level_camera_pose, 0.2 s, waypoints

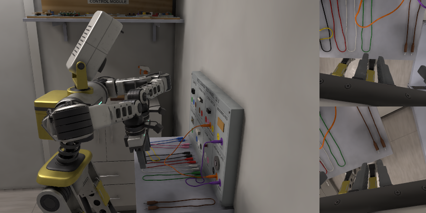R -52 522 895, 19 98 -1, -6 0 -100, 20. L -43 521 1026, 19 98 -1, -7 0 -100, 20. Base. Camera 685, 0 32 95, 100 -1 0
R487630474519598499494500400020 L489630506519598499493500400020 B500500500

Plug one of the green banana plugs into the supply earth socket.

B500500531
